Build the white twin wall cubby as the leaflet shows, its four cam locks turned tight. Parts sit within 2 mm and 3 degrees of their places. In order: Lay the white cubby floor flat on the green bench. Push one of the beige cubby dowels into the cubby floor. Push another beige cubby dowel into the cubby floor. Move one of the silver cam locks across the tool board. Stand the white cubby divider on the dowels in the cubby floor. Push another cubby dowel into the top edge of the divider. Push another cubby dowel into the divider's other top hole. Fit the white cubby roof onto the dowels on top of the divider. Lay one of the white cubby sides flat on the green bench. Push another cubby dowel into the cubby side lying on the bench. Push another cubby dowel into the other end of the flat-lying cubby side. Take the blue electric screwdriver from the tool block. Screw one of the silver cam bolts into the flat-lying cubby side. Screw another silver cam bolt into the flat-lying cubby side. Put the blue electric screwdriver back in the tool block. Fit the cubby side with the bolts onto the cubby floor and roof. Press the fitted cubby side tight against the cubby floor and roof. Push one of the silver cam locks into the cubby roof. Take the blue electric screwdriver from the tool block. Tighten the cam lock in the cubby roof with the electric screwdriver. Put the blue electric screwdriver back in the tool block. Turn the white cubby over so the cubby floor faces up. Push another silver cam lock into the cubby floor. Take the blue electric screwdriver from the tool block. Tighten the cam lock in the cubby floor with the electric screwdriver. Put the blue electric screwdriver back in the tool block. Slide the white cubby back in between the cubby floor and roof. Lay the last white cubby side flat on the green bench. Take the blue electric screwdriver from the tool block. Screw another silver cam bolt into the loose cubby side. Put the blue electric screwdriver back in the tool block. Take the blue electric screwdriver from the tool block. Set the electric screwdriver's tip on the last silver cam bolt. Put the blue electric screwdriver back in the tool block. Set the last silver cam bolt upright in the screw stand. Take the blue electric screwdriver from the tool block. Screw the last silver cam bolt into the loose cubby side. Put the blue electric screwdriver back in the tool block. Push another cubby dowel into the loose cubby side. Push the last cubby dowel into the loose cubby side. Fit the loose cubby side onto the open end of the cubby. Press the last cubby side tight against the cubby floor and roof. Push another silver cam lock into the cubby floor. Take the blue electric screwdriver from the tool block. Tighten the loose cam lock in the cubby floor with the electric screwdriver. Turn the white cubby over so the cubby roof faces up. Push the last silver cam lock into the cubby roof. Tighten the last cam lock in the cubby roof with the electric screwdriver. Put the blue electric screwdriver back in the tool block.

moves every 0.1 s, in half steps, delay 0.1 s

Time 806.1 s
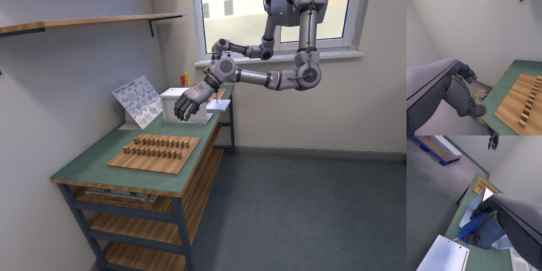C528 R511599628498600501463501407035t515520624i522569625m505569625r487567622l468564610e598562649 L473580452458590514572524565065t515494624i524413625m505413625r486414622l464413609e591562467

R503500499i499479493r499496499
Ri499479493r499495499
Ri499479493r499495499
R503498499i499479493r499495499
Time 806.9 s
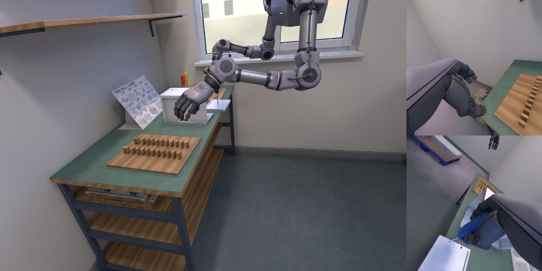C528 R512600627498600501463500407035t515520624i522569625m505570625r487567622l468564610e598563648 L473580452458590514572524565065t515494624i524413625m505413625r486414622l464413609e591562467

R500502500i499479493r499495498
Ri499479493r499495499
Ri499479493r499496499
Ri499479493r499496499
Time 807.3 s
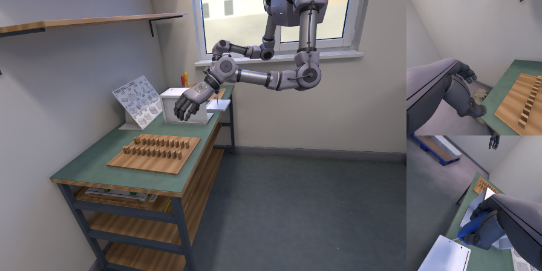C528 R512600627498600501463501407035t515520624i522569625m505570625r487567622l468564610e598563648 L473580452458590514572524565065t515494624i524413625m505413625r486414622l464413609e591562467

Ri499479493r499495499
Ri499479493r499495499
Ri499479493r499495499
Ri499479493r499495499
Ri499479493r499495499
R500492500i499480493r499495499
R500486500i499480493r499495498
Ri499480493r499494498
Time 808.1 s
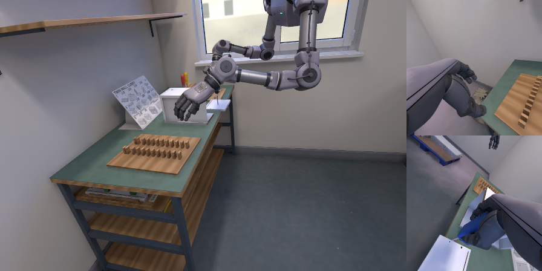C528 R512600627498600501463501407035t515520624i522569625m505569625r487567622l468564610e598563648 L473580452458590514572524565065t515494624i524413625m505413625r486414622l464413609e591562467

Ri499480494r499495499
Ri499480494r498496499
Ri499480494r499495499
Ri499479493r499495499
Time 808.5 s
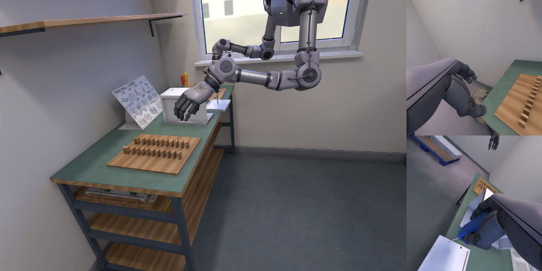C528 R512599627498600501463501407035t515520624i522569625m505570625r487567622l468564610e598563649 L473580452458590514572524565065t515494624i524413625m505413625r486414622l464413609e591562467

Ri499479493r499495499
R500496500i499479493r499495499
Ri499479493r499495498
Ri499480493r499495498
Ri499480493r499495499
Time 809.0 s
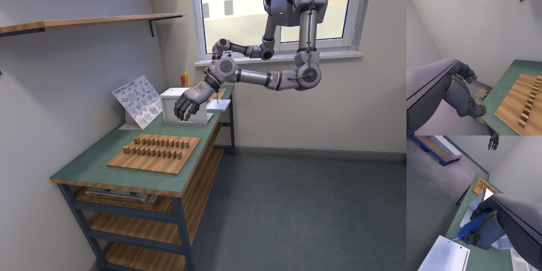C528 R512599627498600501463501407035t515520624i522569625m505569625r487567622l468564610e598562649 L473580452458590514572524565065t515494624i524413625m505413625r486414622l464413609e591562467

Ri499480494r498496499
R497498503i499480494r498496499
R495498507i499480494r499495499
R495498507i499479493r498495499
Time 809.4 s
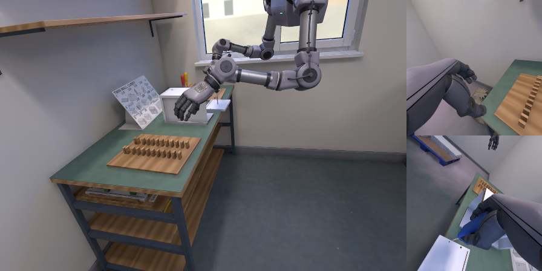C528 R512599628498600501463501407035t515520624i522569625m505570625r487567622l468564610e598562649 L473580452458590514572524565065t515494624i524413625m505413625r486414622l464413609e591562467

Ri499479493r498495499
Ri499479493r499495499
Ri499480493r499495499
Ri499480493r499495499
Ri499480494r499495499
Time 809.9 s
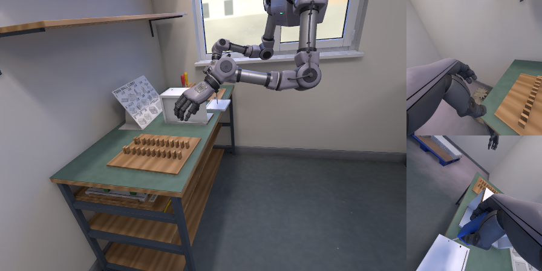C528 R511599628498600501463501407035t515520624i522569625m505569625r487567622l468564610e598562650 L473580452458590514572524565065t515494624i524413625m505413625r486414622l464413609e591562467

Ri499480494r499495498
Ri499480494r499495498
Ri499480493r499495498
Ri499480493r498496499
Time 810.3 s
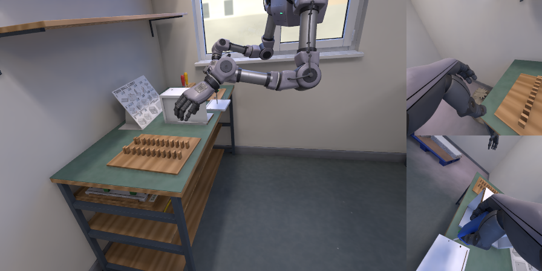C528 R511599628498600501463501407035t515520624i522569625m505570625r487567622l468564610e598562649 L473580452458590514572524565065t515494624i524413625m505413625r486414622l464413609e591562467

Ri499480493r498496499
R502498496i499480494r498496499
R503498493i499480494r498496499
Ri499480494r498496499
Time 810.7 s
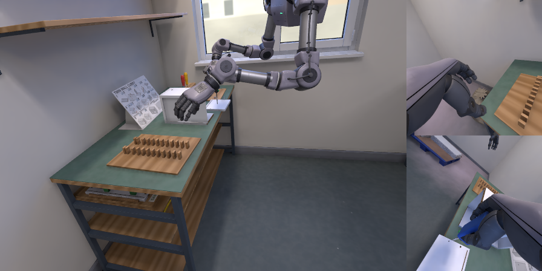C528 R512599628498600501463501407035t515520624i522569625m505570625r487567622l468564610e598562649 L473580452458590514572524565065t515494624i524413625m505413625r486414622l464413609e591562467

Ri499480494r498496499
Ri499480493r498496499
Ri499479493r498496499
Ri499479493r498496499
Ri499480494r498496499
Ri499480494r498496499
Ri499480494r498496499
Ri499480494r498496499
Ri499479493r498496499
Ri499479493r498496499
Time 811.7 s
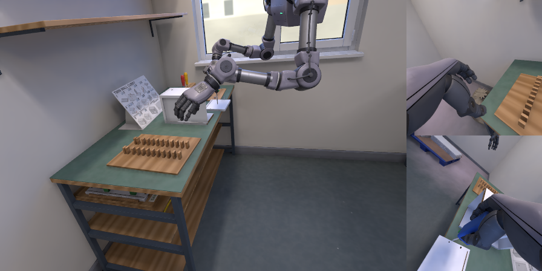C528 R512599627498600501463501407035t515520624i522569625m505570625r487567622l468564610e598563649 L473580452458590514572524565065t515494624i524413625m505413625r486414622l464413609e591562467

R497498503i499480494r498496499
R495498507i499480494r498496499
Ri499480494r498496499
Ri499479493r498496499
Ri499479493r498496499
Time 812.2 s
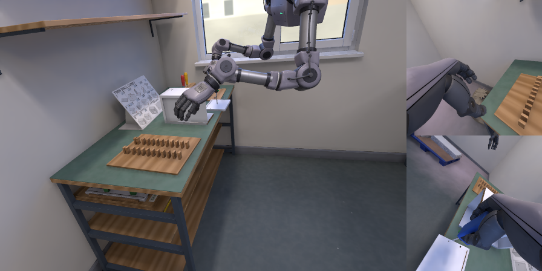C528 R511599628498600501463501407035t515520624i522569625m505570625r487567622l468564610e597562649 L473580452458590514572524565065t515494624i524413625m505413625r486414622l464413609e591562467

Ri499480494r498496499
Ri499480494r498496499
Ri499480494r498496499
Ri499479493r498496499
Ri499479493r498496499
Ri499480494r498496499
Ri499480494m500485494r498496499
Ri499480494r498496499
R498498499i499479494r498496499
R499498497i499479493r498496499
R500500496i499480493r498496499
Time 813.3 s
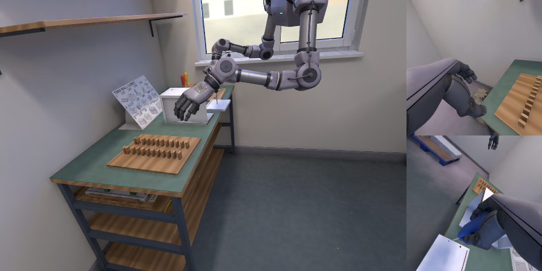C528 R511599628498600501463501407035t515520624i522569625m505570625r487567622l468564610e597562649 L473580452458590514572524565065t515494624i524413625m505413625r486414622l464413609e591562467

Ri499480493r498496499
R501500498i499480494r498496499
R501498498i499480494r498496499
R499500497i499480494r498496499
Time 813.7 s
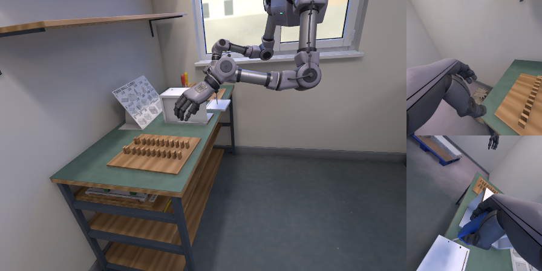C528 R511599627498600501463501407035t515520624i522569625m505570625r487567622l468564610e598563648 L473580452458590514572524565065t515494624i524413625m505413625r486414622l464413609e591562467

R499502497i499480493r498496499
R500504500i499480493r498496499
R500504500i499480493r498496499
Ri499480494r498496499
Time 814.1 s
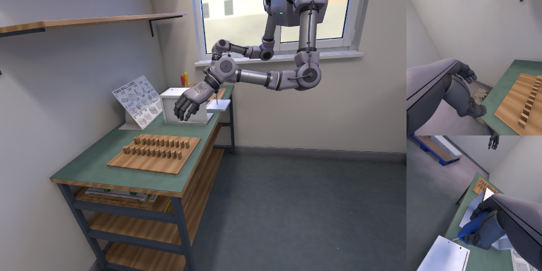C528 R511600627498600501463501407035t515520624i522569625m505570625r487567622l468564610e598563647 L473580452458590514572524565065t515494624i524413625m505413625r486414622l464413609e591562467

Ri499480494r498496499
R499498502i499480494r498496499
Ri499480494r498496499
Ri499480493r498496499
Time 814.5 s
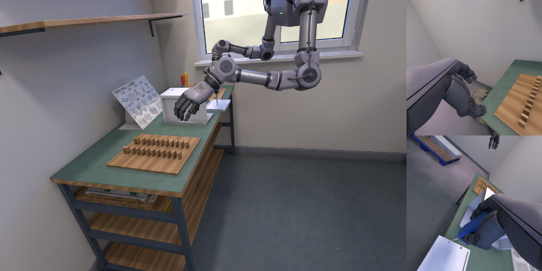C528 R511600627498600501463501407035t515520624i522569625m505570625r487567622l468564610e598563647 L473580452458590514572524565065t515494624i524413625m505413625r486414622l464413609e591562467

Ri499480493r498496499
Ri499480493r498496499
Ri499480494r498496499
R500496500i499480494r498496499
R500490500i499480494r498496499
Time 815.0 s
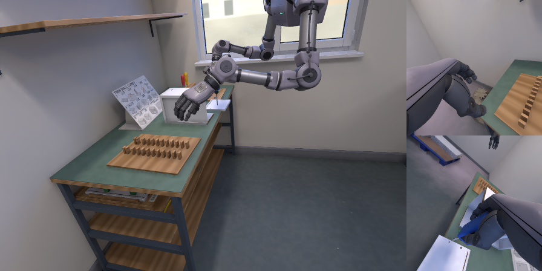C528 R511600627498600501463501407035t515520624i522569625m505570625r487567622l468564610e598563647 L473580452458590514572524565065t515494624i524413625m505413625r486414622l464413609e591562467

R500486500i499480494r498496499
Ri499480493r498496499
Ri499480493r498496499
Ri499480493r498496499
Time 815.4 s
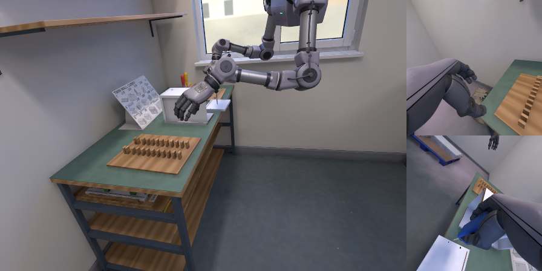C528 R511599627498600501463501407035t515520624i522569625m505570625r487567622l468564610e598563648 L473580452458590514572524565065t515494624i524413625m505413625r486414622l464413609e591562467

Ri499480494r498496499
Ri499480494r498496499
Ri499480494r498496499
Ri499480494r498496499
Ri499480493r498496499
Ri499480493r498496499
Ri499480493r498496499
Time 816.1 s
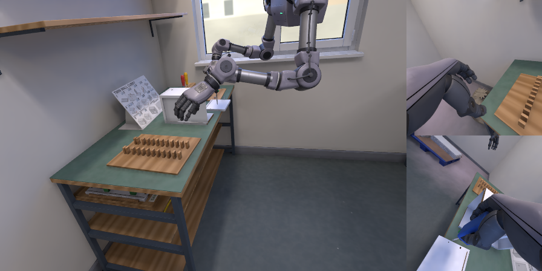C528 R511599627498600501463501407035t515520624i522569625m505570625r487567622l468564610e597563648 L473580452458590514572524565065t515494624i524413625m505413625r486414622l464413609e591562467

Ri499480494r498496499
R498498504i499480494r498496499
R500496506i499480494r498496499
R500496506i499480494r498496499
Ri499480493r498496499
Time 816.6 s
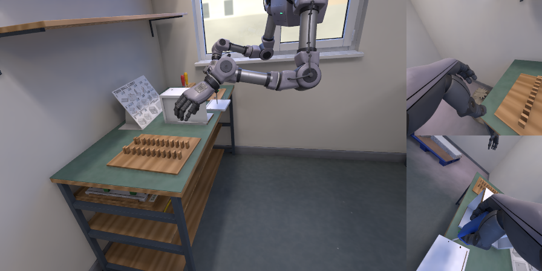C528 R511599628498600501463501407035t515520624i522569625m505570625r487567622l468564610e598562649 L473580453458590514572524565065t515494624i524413625m505413625r486414622l464413609e591562467

Ri499480493r498496499
Ri499480493r498496499
Ri499480494r498496499
Ri499480494r498496499
Ri499480494r498496499
Ri499480494r498496499
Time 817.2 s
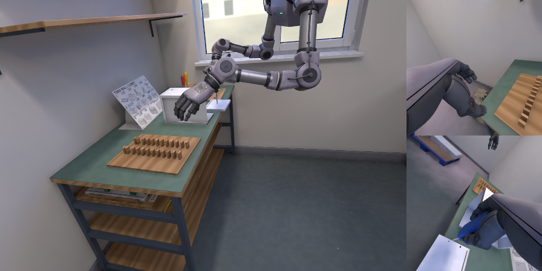C528 R511599628498600501463501407035t515520624i522569625m505570625r487568622l468564610e598562649 L473580452458590514572524565065t515494624i524413625m505413625r486414622l464413609e591562467

Ri499480493r498496499
Ri499480493r498496499
Ri499480493r498496499
R502498496i499480494r498496499
R501498492i499480494r498496499
Ri499480494r498496499
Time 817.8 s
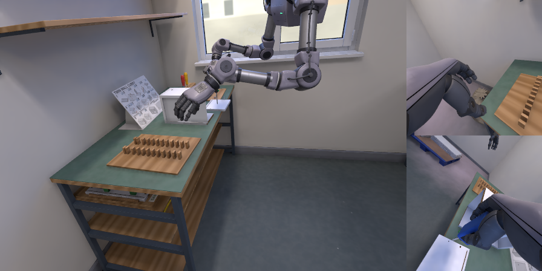C528 R512599628498600501463501407035t515520624i522569625m505570625r487567622l468564610e598563648 L473580453458590514572524565065t515494624i524413625m505413625r486414622l464413609e591562467

Ri499480494r498496499
Ri499480493r498496499
R500498500i499480493r498496499
Ri499480493r498496499
